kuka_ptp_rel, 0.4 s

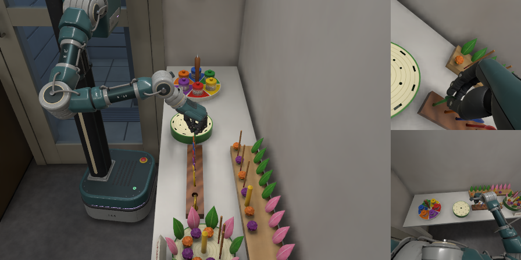R joints -4 59 3 110 54 -63 9, 481 -364 118, 0 -1 -100, 99 13 0, 0, tips 15 39 124, 23 55 125, 6 51 125, -10 41 57, -21 41 52. Torso joints 747. Base. Camera 560 -1229 841, -7 76 -64, 99 10 2

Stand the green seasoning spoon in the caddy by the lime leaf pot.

PTP_REL {A1 1.54, A2 2.80, A3 2.16, A4 2.15, A5 3.20, A6 -3.60, A7 1.48}
SET_ring({ring_x -1.0, ring_y 1.7, ring_z -0.4})
SET_little({little_x -0.6, little_y 1.7, little_z -1.5})
